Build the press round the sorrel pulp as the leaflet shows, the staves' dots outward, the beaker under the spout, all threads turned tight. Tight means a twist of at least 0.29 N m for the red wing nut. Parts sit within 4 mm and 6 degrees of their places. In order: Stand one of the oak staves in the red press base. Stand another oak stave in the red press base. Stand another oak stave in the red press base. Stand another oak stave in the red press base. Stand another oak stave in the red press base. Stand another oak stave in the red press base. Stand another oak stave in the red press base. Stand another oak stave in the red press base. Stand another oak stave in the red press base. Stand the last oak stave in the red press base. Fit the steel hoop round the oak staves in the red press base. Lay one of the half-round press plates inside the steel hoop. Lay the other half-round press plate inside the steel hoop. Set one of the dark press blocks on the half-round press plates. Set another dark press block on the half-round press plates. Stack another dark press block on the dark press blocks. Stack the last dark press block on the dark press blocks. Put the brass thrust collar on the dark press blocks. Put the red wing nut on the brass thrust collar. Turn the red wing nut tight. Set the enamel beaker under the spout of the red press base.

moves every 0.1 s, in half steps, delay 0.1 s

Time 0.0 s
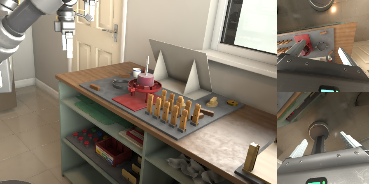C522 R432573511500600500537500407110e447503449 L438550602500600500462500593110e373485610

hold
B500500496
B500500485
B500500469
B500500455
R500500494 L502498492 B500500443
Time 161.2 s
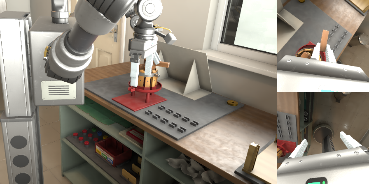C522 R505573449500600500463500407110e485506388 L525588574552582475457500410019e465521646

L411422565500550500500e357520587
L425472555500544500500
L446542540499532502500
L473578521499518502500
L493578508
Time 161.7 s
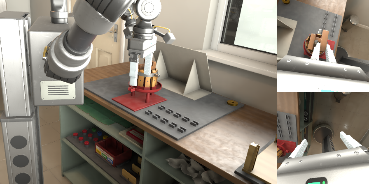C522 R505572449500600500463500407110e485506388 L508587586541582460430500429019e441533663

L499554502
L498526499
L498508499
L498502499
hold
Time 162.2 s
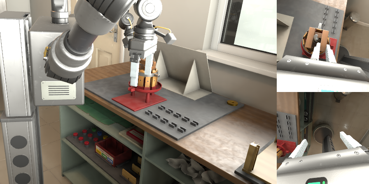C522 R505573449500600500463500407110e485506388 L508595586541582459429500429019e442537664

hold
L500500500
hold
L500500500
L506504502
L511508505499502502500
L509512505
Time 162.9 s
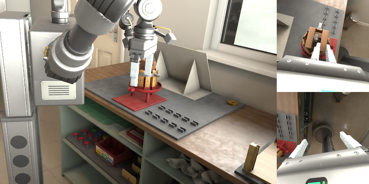C522 R505573449500600500463500407110e485506388 L509596586541582459429500429019e443538664

L506512502
hold
hold
L498502499
hold
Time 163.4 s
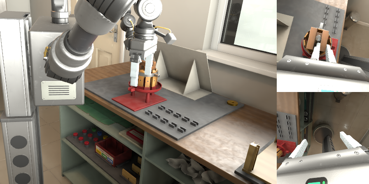C522 R505573449500600500463500407110e485506388 L510598587540582459429500430019e444539664

L500502500500500500510
L500502500502500501506
hold
hold
hold
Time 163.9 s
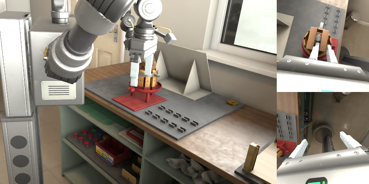C522 R505573449500600500463500407110e485506388 L510598587540582460429500430025e444539664

L500476500
L503444503498496499500e485468493
L521424506498472499500
L543418511500442500540
L556434515502420501540
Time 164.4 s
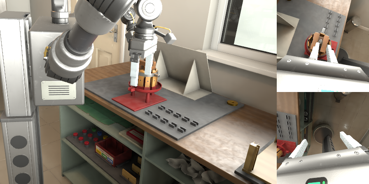C522 R505573449500600500463500407110e485506388 L513586588546582465440500420025e443532662

L556462517502412501540e560410426
L537480517500408500540e559402409
L508486515500406500540e543382384
L478486510502406499527e524370359
L454486507502406499500e505376343
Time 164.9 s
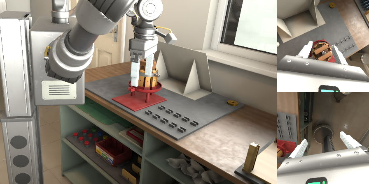C522 R505573449500600500463500407110e485505388 L521578592556582509518499402075e455507641

L447488503502420501500e495406363
L449490502502436501500e497440399
L465496504502460501500e501472442
Le501490477
hold
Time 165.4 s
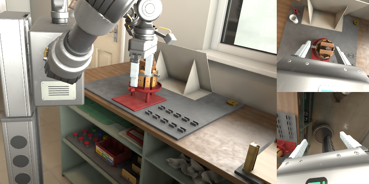C522 R505573449500600500463500407110e485506388 L510575593542581540568500427080e456486611

hold
hold
B500500495
B500500484
B500500469
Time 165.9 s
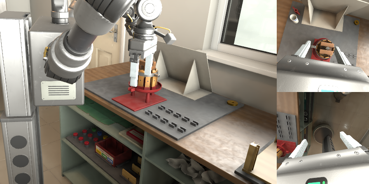C522 R504573447500600500461500408110e483506387 L511575591543582539567500426080e458486610

R499500498 B500500455
B500500443
L500498494 B500500435
R499500498 B500500428
L500500500 B500500426
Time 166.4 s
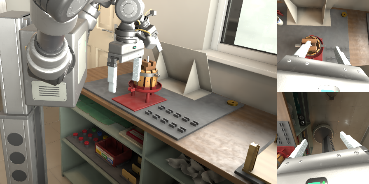C522 R488573429500600500443500418110e455506374 L527575568550582529549500413080e478486598

B500500427
B500500431
B500500437
B500500447
B500500460
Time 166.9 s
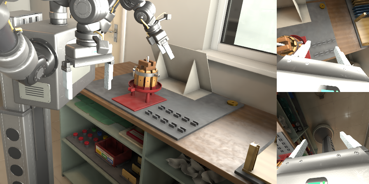C522 R466573413500600500424501434110e421506368 L537575539556582516527501404080e498486579

B500500473
L501500504 B500500488
R503500503
L501500504
hold
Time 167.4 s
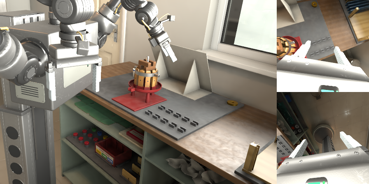C522 R462573411500600500421500438110e414506368 L539575533556582513522500402080e501486575

hold
hold
L518506510
L543518523
L570538540
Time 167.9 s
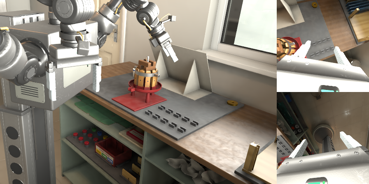C522 R462573411500600500421501438110e414506368 L541576535556582513522500402080e502486577

L588552549
L597560554
L598562555e553568552
L598562557e545566551
L600560557
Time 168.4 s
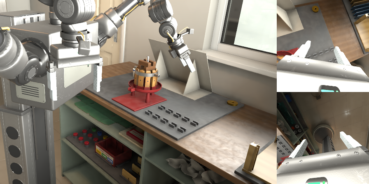C522 R462573411500600500421500438110e414506368 L568592550556582513522501402080e519506592

L600560555
L600562555e538588549
L600562555499498498500e537600551
L600562555e532602545
L600562555e526590533
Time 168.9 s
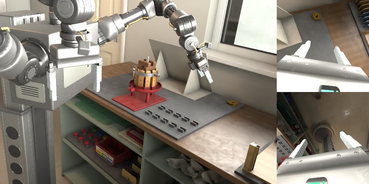C522 R462573411500600500421500438110e414506368 L592607563555582514523501403080e527524602

L600560555e523586521
L600560555e521574506
L600562555
L602558551
L600558551e529572465
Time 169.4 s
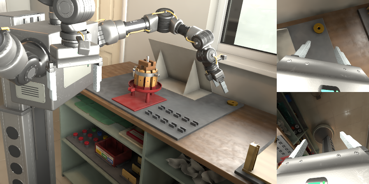C522 R462573411500600500421500438110e414506368 L619624578555582514523501403080e534545605

L590554548
L580550545
L567542533499500498500
L546540520
L527532508501500498500
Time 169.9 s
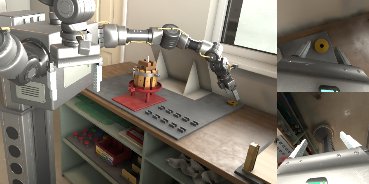C522 R462573411500600500421500438110e414506368 L640638590555582513524500403080e541563591

L512520502
L502508499
hold
hold
hold
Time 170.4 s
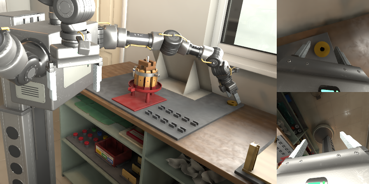C522 R462573411500600500421500438110e414506368 L642642591556582514524500403080e543569585

hold
hold
L501500498
hold
L501500498
hold
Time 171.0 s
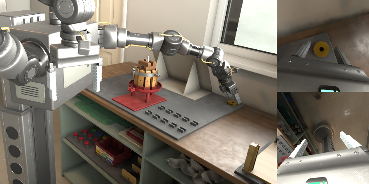C522 R462573411500600500421500438110e414506368 L642642591556582514524500403080e543569584

hold
hold
L498516501
L496532501
L498528499
L500512500500500500460
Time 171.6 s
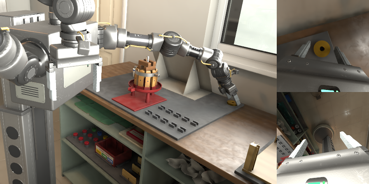C522 R462573411500600500421500438110e414506368 L641646591556582514524500403080e543572584

L500502500500500500460
L500498500500500500460
L500500500500500500460
L500500500500500500490
L500500500500500500490
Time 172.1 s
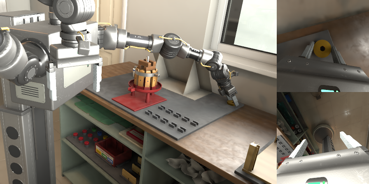C522 R462573411500600500421500438110e414506368 L641647591556582514524500403057e543573583

L499496498500500500490
L493474494
L485448487
L461428471498498499500
L437420452498496499500e481430570
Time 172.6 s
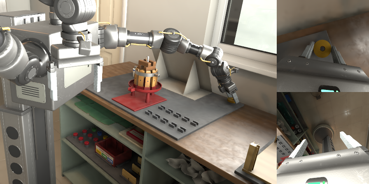C522 R462573411500600500421500438110e414506368 L639640589556582514524500403057e542567588

L426414440500496500500
L425416438499496502500
L425416436
L425418436499496502500e487436502
L423416437e491432487
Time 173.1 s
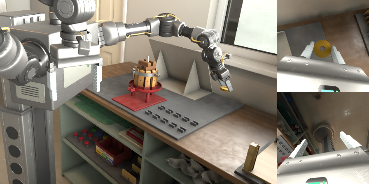C522 R462573411500600500421500438110e414506368 L620618573556582515527499404057e537550601

L423416437501496502500e487420475
L423416437501496502500e480402463
L425416438499496502500e474394455
L425416438499494502500e467396448
L422416439e461398442
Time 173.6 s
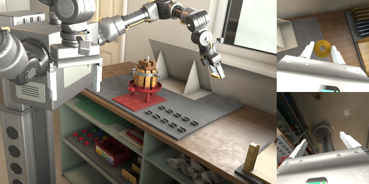C522 R462573411500600500421500438110e414506368 L600596556555582517530499405057e532527595

L422418439502496501500e453400440
L428422441502496501500e449408441
L440434451499496502500e451426448
L457452464499496502500e463450462
L477474480
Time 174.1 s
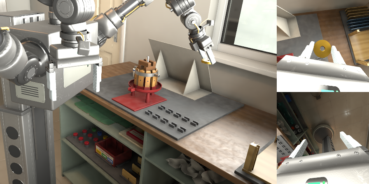C522 R462573411500600500421500438110e415506368 L582576541554582519533500406057e520503581

hold
hold
hold
hold
B496500508
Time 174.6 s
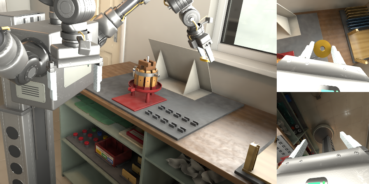C522 R462573411500600500421500438110e415506368 L580575540554582519534500406057e518500578

B489500523
R499498504 B481499540
L493496508 B475499554
R496496507 B470498563
L494496505 B467498569
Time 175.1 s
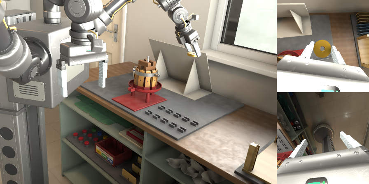C522 R466573420500600500430500429110e423506371 L566575563551582526546500411057e503500591

B467498570
B469498566
B472498558
B477499547
L503500497 B485499531
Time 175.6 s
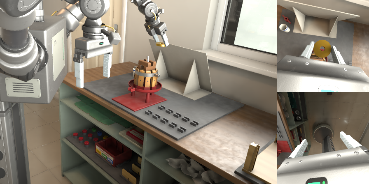C522 R470572440500600500451500413110e442505382 L530574604543582538567499426057e457500616

B492500516
R504502495 L506500493
L506500493
hold
L498498501
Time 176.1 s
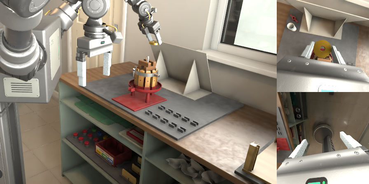C522 R470573441500600500453500412110e443506383 L526575607541582539569500427057e453500617

hold
hold
hold
hold
hold
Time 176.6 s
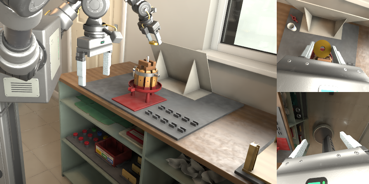C522 R470573442500600500453500412110e443506383 L526575607542582539569500427057e453500617

L490506478e501492484
L478514454e501480461
L467524429e508480446
L463532416e517490443
L470538433e524502455
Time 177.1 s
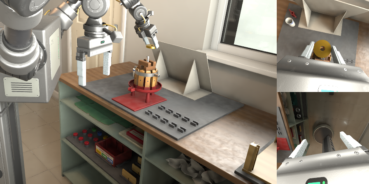C522 R470573442500600500453500412110e444506383 L521579596542582539569500427057e454497610

L482536461e521508471
L491526487
L497514497
L498504499
hold
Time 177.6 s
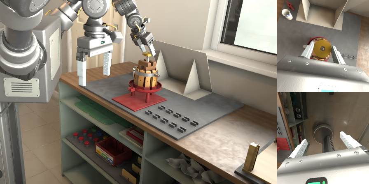C522 R470573442500600500453500412110e444506383 L518586588542582539569500427057e458498603

hold
hold
hold
hold
hold
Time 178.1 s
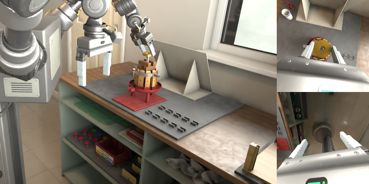C522 R470573442500600500453500412110e444506383 L518586588542582539569500427057e458498603

hold
L498498501
hold
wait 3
L500502500
L500506500
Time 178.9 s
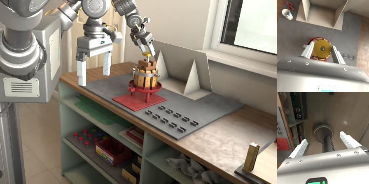C522 R470573442500600500453500412110e443506383 L517586588542582539569500427057e458498604

L500510500
L500510500
L498510499
L498510499502498499500
L500510500
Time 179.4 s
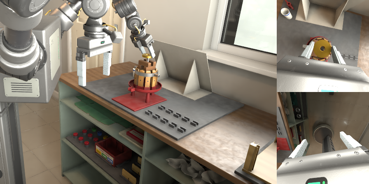C522 R470573442500600500453500412110e444506383 L517589588542582539569500428057e460500603

L500510500
L500510500
L498510499
L498510499
L500510500
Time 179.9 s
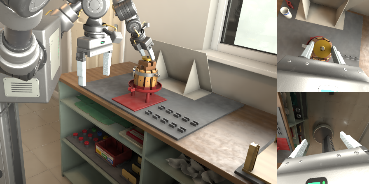C522 R470573442500600500453500412110e444506383 L517592588542581541569500428057e462501602

L500510500
L500510500
hold
hold
L500498500
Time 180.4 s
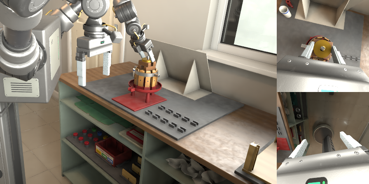C522 R470573441500600500453500412110e444506383 L518593588542581541569500428057e463502602

hold
hold
hold
L498500499500500500510
L500500500500500500509
hold
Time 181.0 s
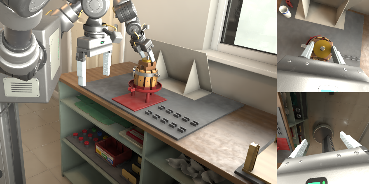C522 R470573442500600500453500412110e443506383 L518593588542581540569500428057e463502602

hold
hold
L499480504
L500454508
L499440537500506500500
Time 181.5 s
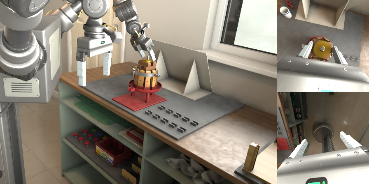C522 R470573442500600500453500412110e443506383 L518591589542581541569500428066e462502603

L502444578500514500536
L503460609500520500500e431498611
L504476625500522500500e428514620
L505484631500522500500
L504486626500522500500e431556625
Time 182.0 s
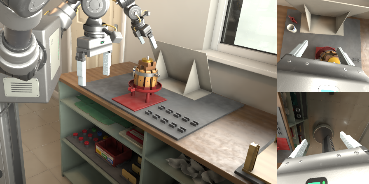C522 R470573442500600500453500412110e443506383 L518579613547582534558500418102e447500625

L504484626500524500500
L504484625500524500500e433570599
L504484626501522498500e440570582
L504486626501522498500e447564565
L504486626500522500500e457560552
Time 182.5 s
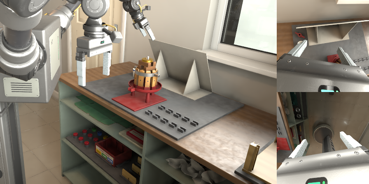C522 R470573442500600500453500412110e443506383 L519575648553582522539500408102e428517654

L504484625502522501500
L504484625502524499500
L504484625502524499500e501524511
L503500622502522501500e518526503
L503524614502520501500e536524498
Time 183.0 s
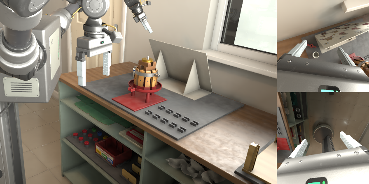C522 R470573442500600500453500412110e444506383 L520572682556582510518500402102e422528662

L504564583502514501500e527540506
L504602543e504566522
L500624513501502498500e484574531
L499628502
L499632498
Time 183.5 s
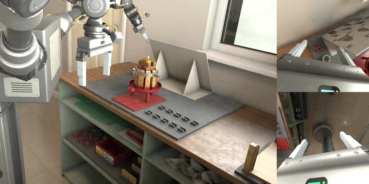C522 R470573442500600500453500412110e443506383 L520599697557582505509500400102e424544667

L501630496
L502630494500500500500
L502624494
L501608496
L501580496
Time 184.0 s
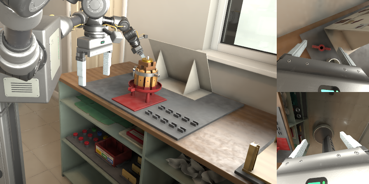C522 R470573442500600500453500412110e443506383 L520629697557582506510500400102e424557669

L502548494
L500524494
L501508496
hold
hold
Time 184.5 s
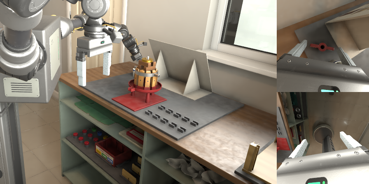C522 R470573442500600500453500412110e443506383 L520638697557582505509500400102e425562669

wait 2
L502524499500498500500
L505546497500496500500
L502538499
L502516499500498500460
L498502499500500500460
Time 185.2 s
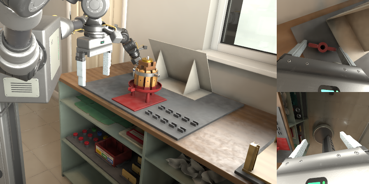C522 R470573442500600500453500412110e443506383 L521645696557582506511500401102e427565668

L498498499500500500460
L500498500500500500460
L502494501500500500490
L500470500500500500490
L501438498500500500490e488466505
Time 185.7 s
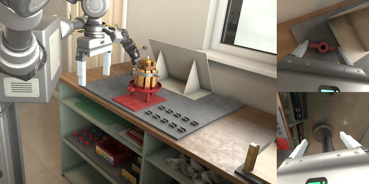C522 R470573442500600500453500412110e443506383 L521645696557582506511500401092e427565668

L499402498
L499380498
L501372498
L502368501
L502366501
